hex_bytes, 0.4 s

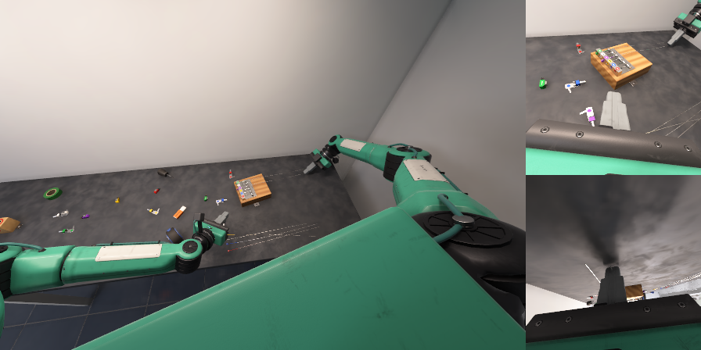R 235 731 601, -65 71 -26, 37 0 -93, 0. L -147 636 301, 31 47 83, 93 0 -36, 0. Base. Head -22 51. Camera 750, 0 78 62, 100 0 0

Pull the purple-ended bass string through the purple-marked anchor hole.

800800800800800800FFF800800800800800800FFF800800800800800
